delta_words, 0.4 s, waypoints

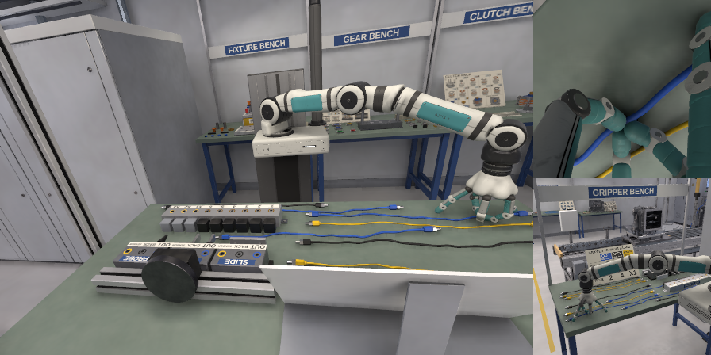R 589 469 605, 1 100 1, -18 1 -98, 2, tips 0 -8 134, 99 -33 140, 6 8 134, -6 7 134, -101 -32 138. Base. Camera 473, -4 41 91, 99 11 0

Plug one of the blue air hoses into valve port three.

R right 5 down 5 tipleft 1 close 2t500511491i500500500m493492493r506492493l507502504 B500500500
